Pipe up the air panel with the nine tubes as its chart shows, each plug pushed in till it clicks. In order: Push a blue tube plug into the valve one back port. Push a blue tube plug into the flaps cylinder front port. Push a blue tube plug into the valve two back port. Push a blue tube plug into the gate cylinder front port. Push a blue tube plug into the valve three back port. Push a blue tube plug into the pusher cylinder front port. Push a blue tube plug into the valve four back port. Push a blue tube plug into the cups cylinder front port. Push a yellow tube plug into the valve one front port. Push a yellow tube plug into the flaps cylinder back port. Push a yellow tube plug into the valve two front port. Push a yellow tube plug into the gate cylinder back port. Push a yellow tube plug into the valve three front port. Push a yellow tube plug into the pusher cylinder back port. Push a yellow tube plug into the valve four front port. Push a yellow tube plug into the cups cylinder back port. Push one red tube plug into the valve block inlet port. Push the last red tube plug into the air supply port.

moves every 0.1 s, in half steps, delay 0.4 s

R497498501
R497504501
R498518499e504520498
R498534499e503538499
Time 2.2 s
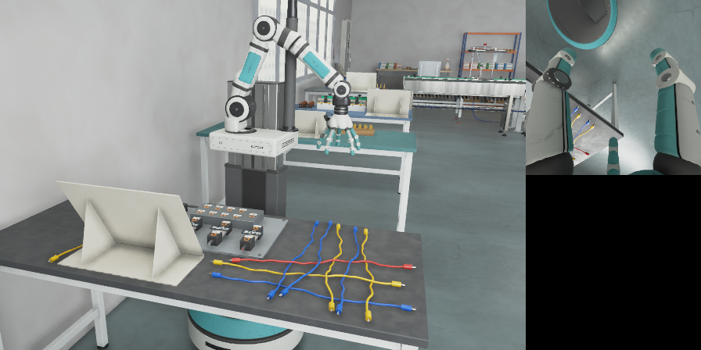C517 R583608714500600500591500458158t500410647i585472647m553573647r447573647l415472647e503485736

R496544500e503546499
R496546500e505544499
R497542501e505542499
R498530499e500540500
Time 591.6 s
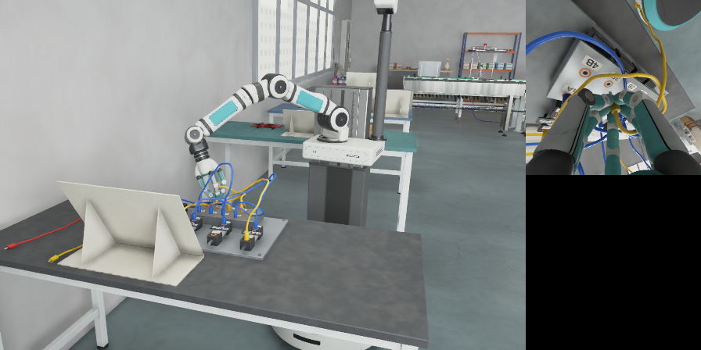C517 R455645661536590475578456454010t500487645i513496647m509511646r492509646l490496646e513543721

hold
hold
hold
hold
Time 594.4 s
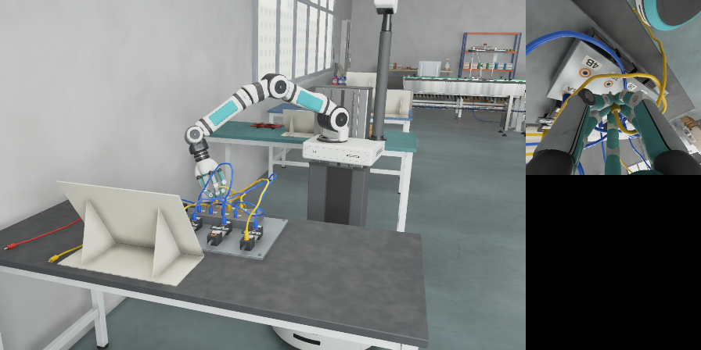C517 R455645661536590475578456454010t500487645i513496647m509511646r492509646l490496646e513543721

hold
hold
hold
hold
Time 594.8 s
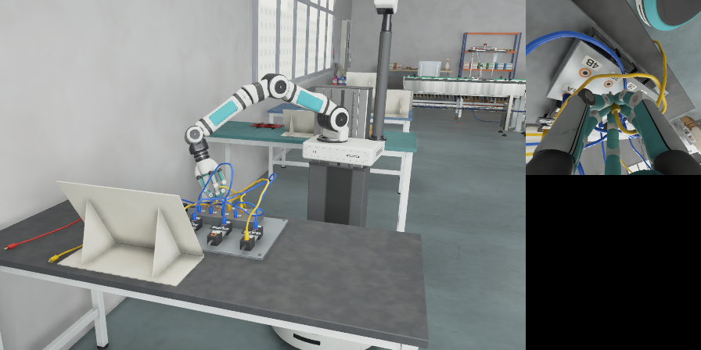C517 R455645661536590475578456454010t500487645i513496647m509511646r492509646l490496646e513543721

hold
hold
hold
hold
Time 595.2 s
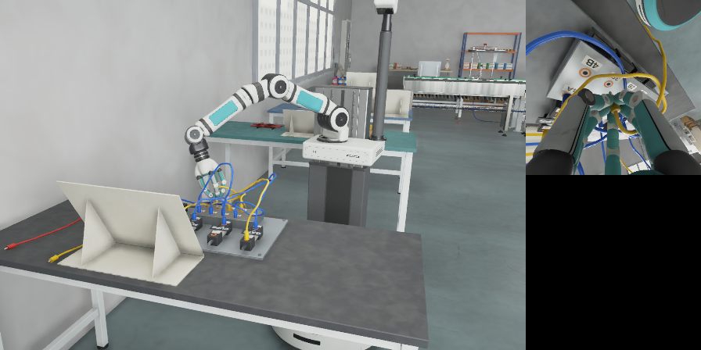C517 R455645661536590475578456454010t500487645i513496647m509511646r492509646l490496646e513543721

hold
hold
hold
hold
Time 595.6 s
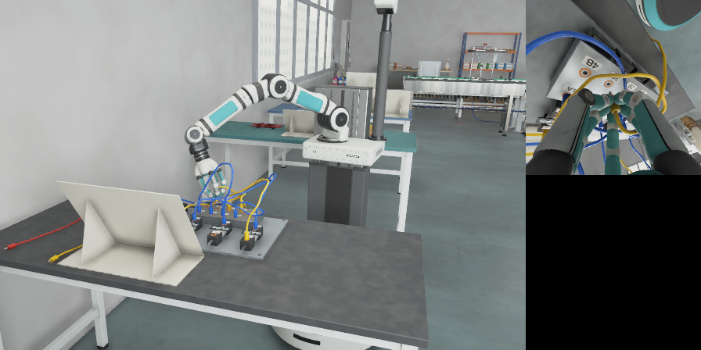C517 R455645661536590475578456454010t500487645i513496647m509511646r492509646l490496646e513543721

hold
hold
hold
hold
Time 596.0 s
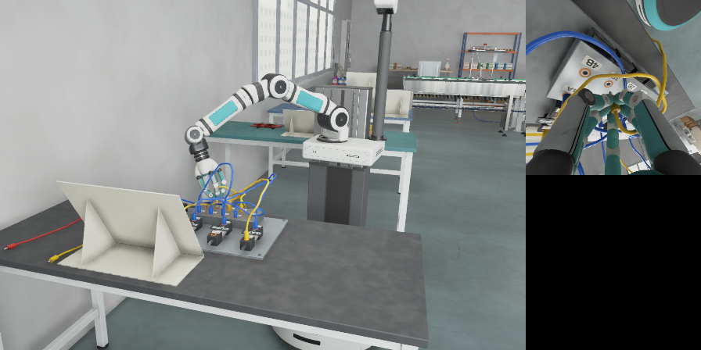C517 R455645661536590475578456454010t500487645i513496647m509511646r492509646l490496646e513543721

hold
hold
hold
hold
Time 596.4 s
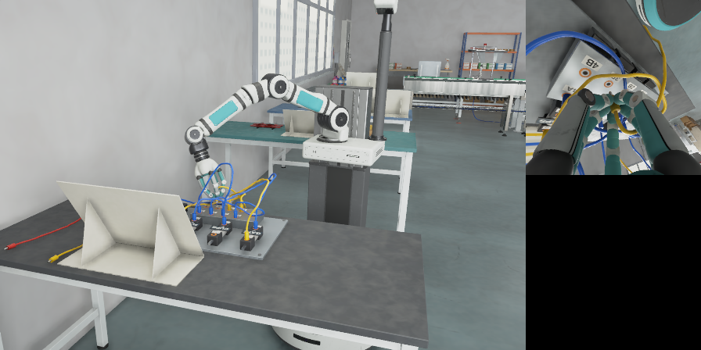C517 R455645661536590475578456454010t500487645i513496647m509511646r492509646l490496646e513543721

hold
hold
hold
hold
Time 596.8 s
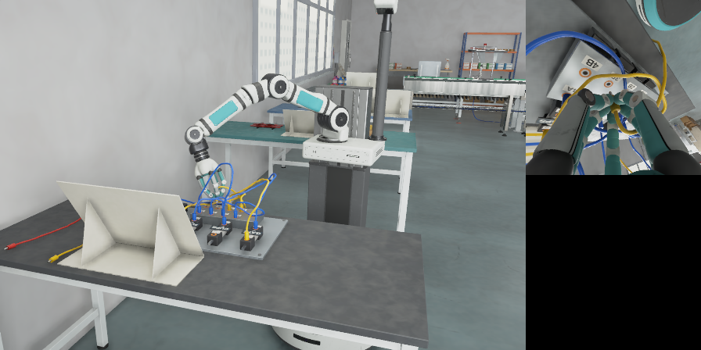C517 R455645661536590475578456454010t500487645i513496647m509511646r492509646l490496646e513543721

hold
hold
hold
hold
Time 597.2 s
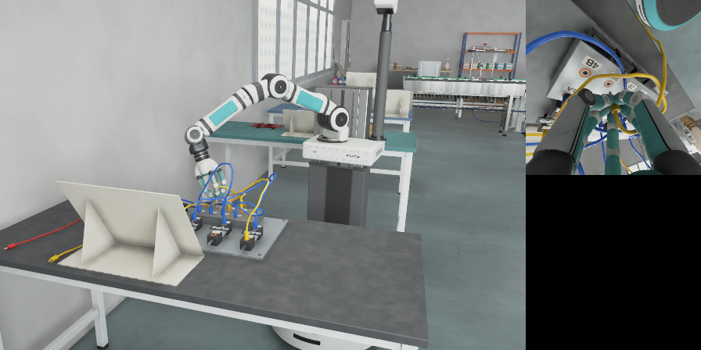C517 R455645661536590475578456454010t500487645i513496647m509511646r492509646l490496646e513543721

hold
hold
hold
hold
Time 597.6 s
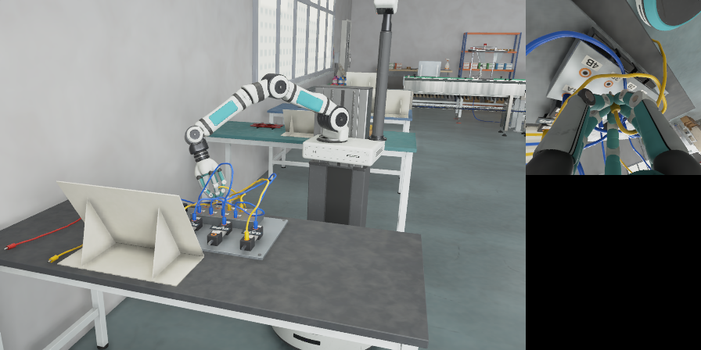C517 R455645661536590475578456454010t500487645i513496647m509511646r492509646l490496646e513543721

hold
hold
hold
hold
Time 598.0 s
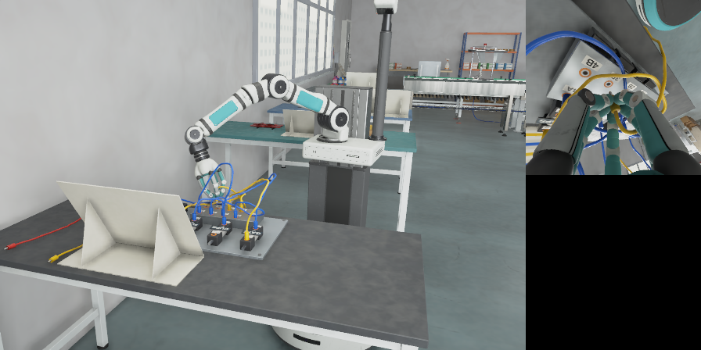C517 R455645661536590475578456454010t500487645i513496647m509511646r492509646l490496646e513543721

hold
hold
hold
hold
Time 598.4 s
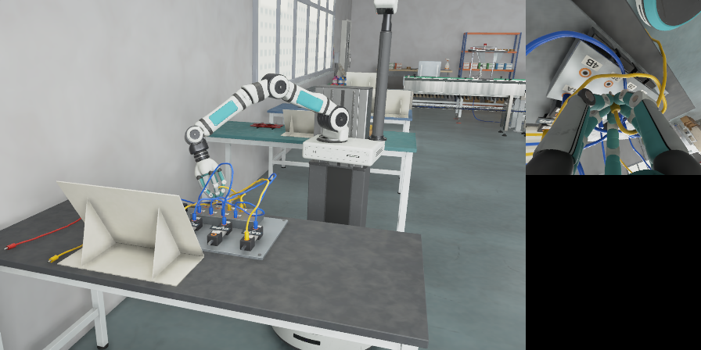C517 R455645661536590475578456454010t500487645i513496647m509511646r492509646l490496646e513543721

hold
hold
hold
hold
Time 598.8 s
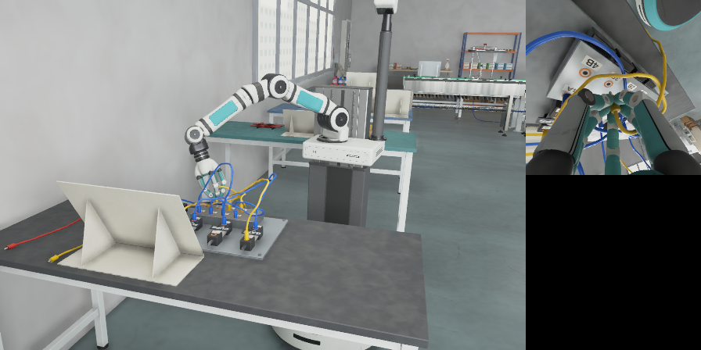C517 R455645661536590475578456454010t500487645i513496647m509511646r492509646l490496646e513543721

R502514501501500498500
R504528500504500498500
R504528500
R502520501500500500500
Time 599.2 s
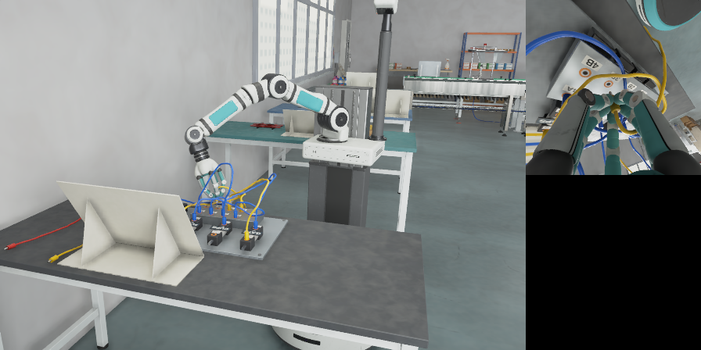C517 R455645661536590475578456454010t500487645i513496647m509511646r492509646l490496646e513543721

R502516501
R503516502
R501514503
R501508503
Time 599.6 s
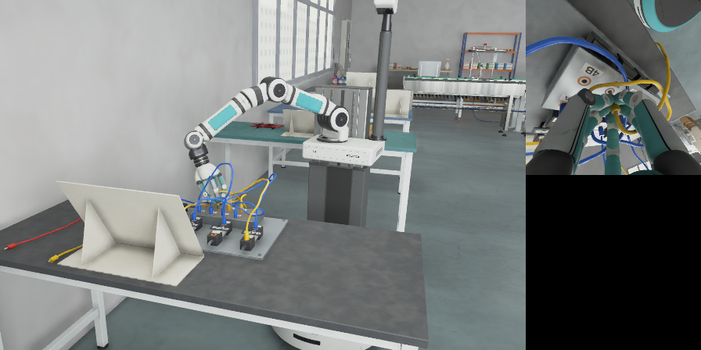C517 R456650661537590477577456454010t500487645i513496647m509511646r492509646l490496646e512547719

hold
hold
hold
R502510504
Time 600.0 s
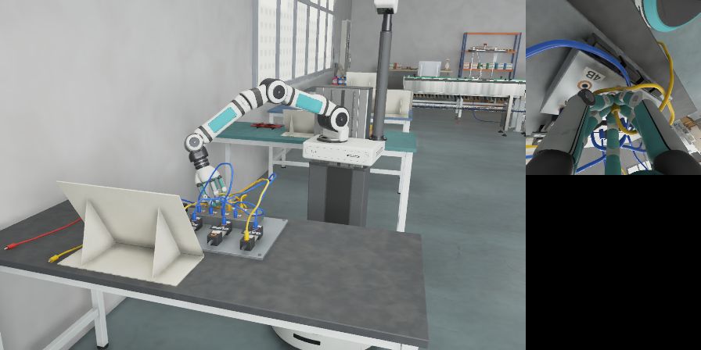C517 R456652661537590476577456454010t500488644i513496647m509511646r492509646l490496646e511548719

R502516504
R501520503
R502524501
R503518502
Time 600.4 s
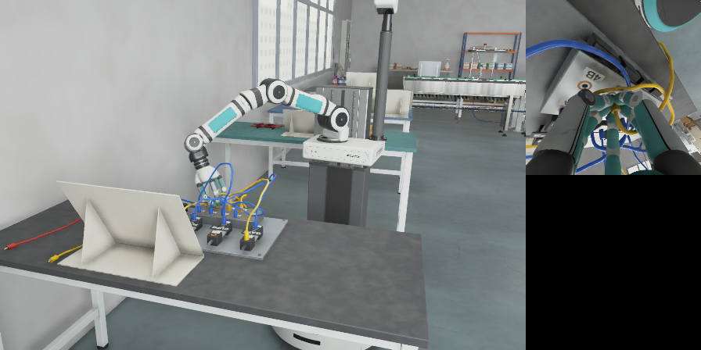C517 R456652661537590476577456454010t500488644i513496647m509511646r492509646l490496646e511548719

hold
hold
hold
R502508504
